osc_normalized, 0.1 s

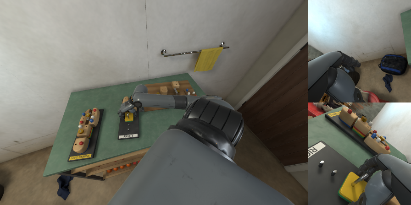R 465 -253 36, -1 0 -100, 72 70 -1, 62, tips 16 7 124, 27 86 125, 6 85 124, -13 41 61. L 414 443 356, 0 0 -100, -100 0 0, 96, tips 17 13 122, 29 -106 123, 6 -107 125, -18 -107 121. Base. Head -52 50. Camera 97 -61 630, 39 -51 -77, -79 -61 0

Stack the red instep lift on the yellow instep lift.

[0.000, 0.000, 0.011, 0.000, 0.000, 0.000, -0.32, 0.000, 0.000, 0.000, 0.000, 0.000, 0.000, 0.000, 0.000, 0.000, 0.001, 0.003, 0.007, 0.000, 0.000, 0.000, 0.000, 0.000, 0.000, -1.00, 0.000, 0.000, 0.000, 0.000, 0.000, 0.000, 0.000, 0.000, 0.000, 0.000, 0.000, 0.000, 0.000, 0.000, 0.000, 0.000, 0.000]
